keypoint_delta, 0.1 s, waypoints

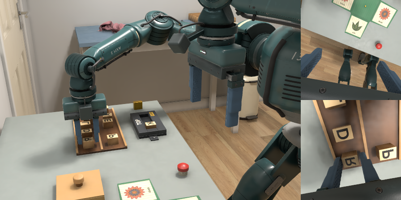R -182 469 851, 0 100 1, 97 0 24, 35. L 109 263 588, 0 100 0, -40 0 92, 110. Base. Camera 502, -1 39 92, 100 2 0

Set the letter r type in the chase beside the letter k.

R498499499520501505484501498 L500500500 B500500500
